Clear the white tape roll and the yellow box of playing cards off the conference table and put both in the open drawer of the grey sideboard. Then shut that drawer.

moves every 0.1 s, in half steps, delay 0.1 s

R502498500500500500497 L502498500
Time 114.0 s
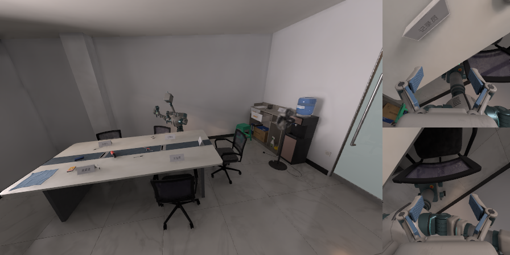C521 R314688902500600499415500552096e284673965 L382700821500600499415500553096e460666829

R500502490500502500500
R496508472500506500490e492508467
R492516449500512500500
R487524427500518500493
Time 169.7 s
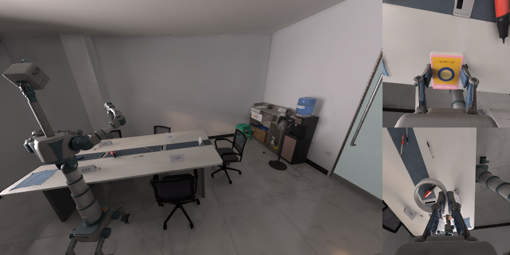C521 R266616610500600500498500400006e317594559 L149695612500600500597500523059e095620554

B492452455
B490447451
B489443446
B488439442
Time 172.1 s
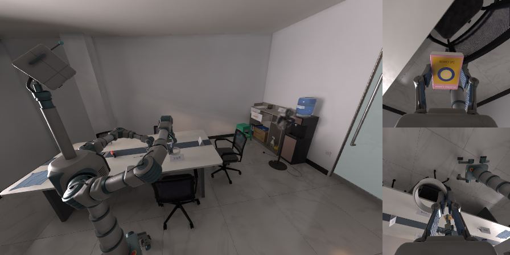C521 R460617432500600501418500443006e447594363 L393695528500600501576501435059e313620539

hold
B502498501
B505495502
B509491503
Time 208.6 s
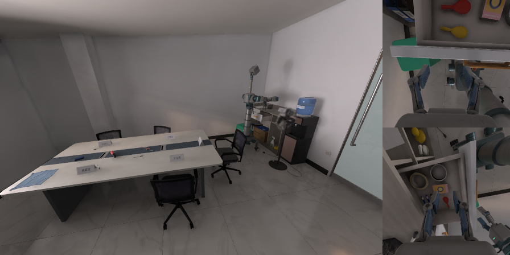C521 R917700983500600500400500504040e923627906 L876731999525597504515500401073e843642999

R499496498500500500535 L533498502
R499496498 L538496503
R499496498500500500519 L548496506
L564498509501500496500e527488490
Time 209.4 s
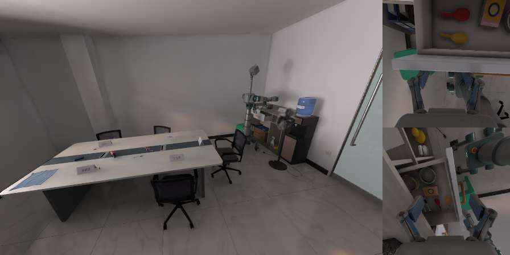C521 R917700983500600500400500504096e923627906 L900732999527596504515500401073e854638999

L589496514500498490500
L590496512502498490500
L587496513502498490500
R499498498 L578496511500500492500
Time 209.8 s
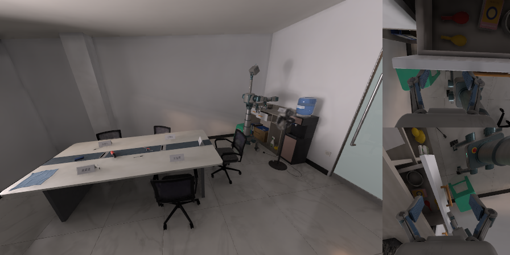C521 R917700983500600500400500504096e923627906 L919732999533594505515500401073e861638999

L571496511500500492500
L558496508e528498478
L546496505
L534496504
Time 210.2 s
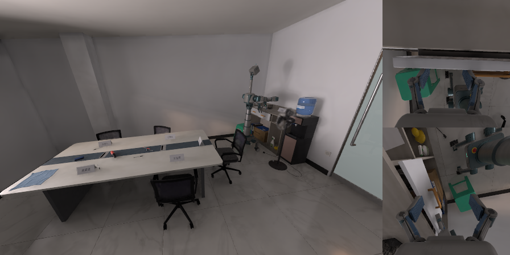C521 R917700983500600500400500504096e923627906 L932732999536593505514500401073e864638999

L522496501
L510496500
hold
hold
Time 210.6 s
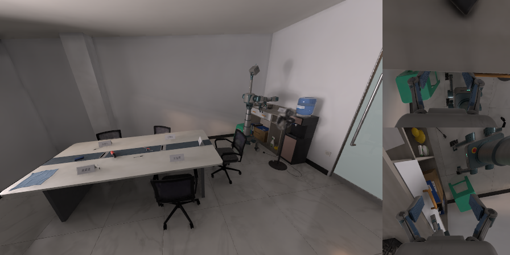C521 R917700983500600500400500504096e923627906 L937732999536593505514500401073e867638999

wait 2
L500496498
L502496499
L504496499
hold
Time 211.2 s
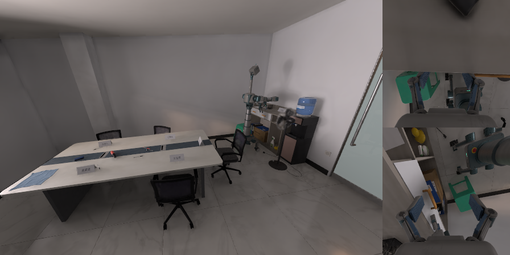C521 R917700983500600500400500504096e923627906 L938732999536593505514500401073e867638999

L502496499
L504496499
hold
L502496499
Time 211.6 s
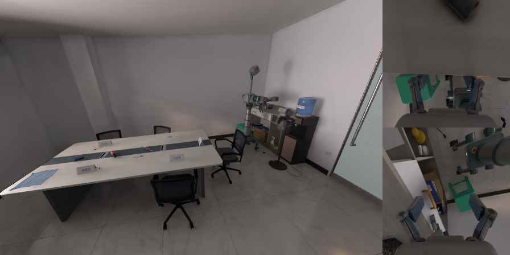C521 R917700983500600500400500504096e923627906 L938732999536593505514500401073e868638999

L502496499
L504496499
hold
L502496499
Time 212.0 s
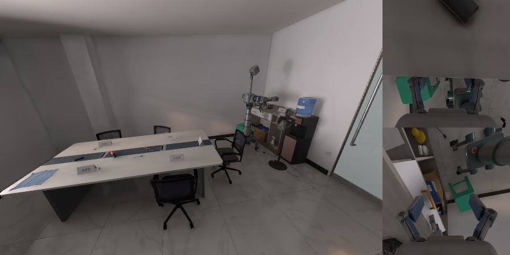C521 R917700983500600500400500504096e923627906 L939732999536593505514500401073e868638999

L504496499
hold
L506496499
L508496500
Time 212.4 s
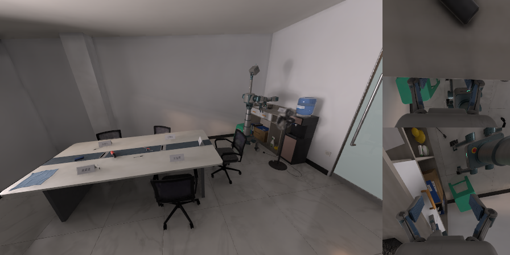C521 R917700983500600500400500504096e923627906 L939732999536593505514500401073e868638999

L500498498
hold
hold
hold
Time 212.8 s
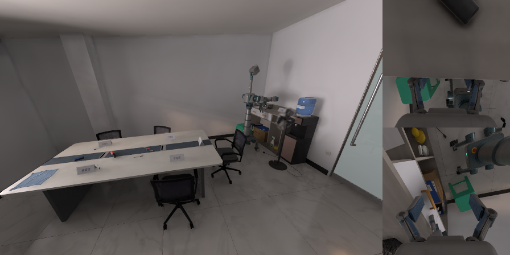C521 R917700983500600500400500504096e923627906 L939732999536593505514500401073e868638999

hold
hold
L479486495
L455476491502498500510
L429466487
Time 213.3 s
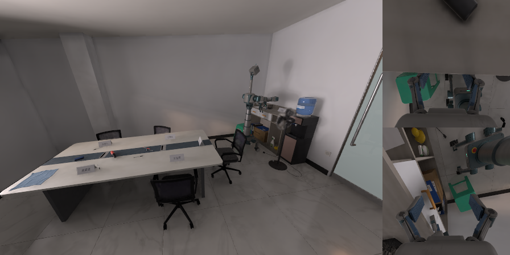C521 R917700983500600500400500504096e923627906 L935730999536593505515500401077e865637999

L415460485500500500514
L415458485e461478534
L425464486500500500506
L439472487
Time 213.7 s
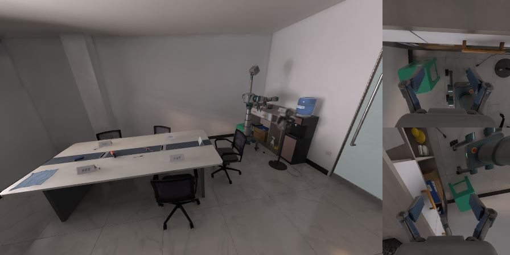C521 R917700983500600500400500504096e923627906 L920722999537593505515500401093e858634999

L453478491
L475486494
L491494496
hold
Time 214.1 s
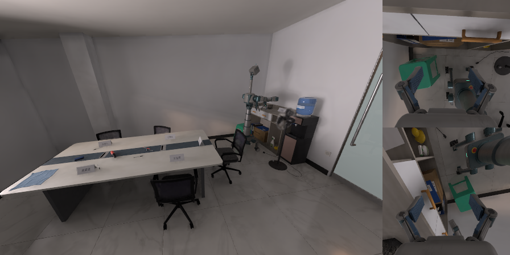C521 R917700983500600500400500504096e923627906 L912719999537593506515500401096e853633999

hold
hold
hold
hold
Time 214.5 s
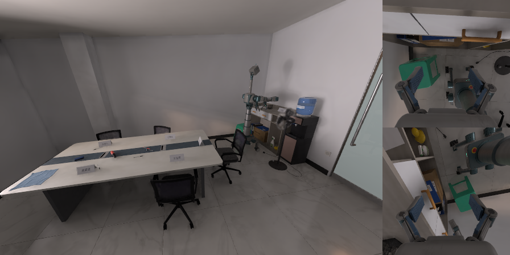C521 R917700983500600500400500504096e923627906 L912719999537593506515500401096e854633999

hold
hold
hold
hold
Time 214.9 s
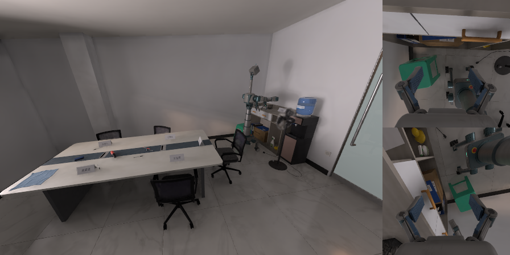C521 R917700983500600500400500504096e923627906 L912719999537593505515500401096e854633999

done
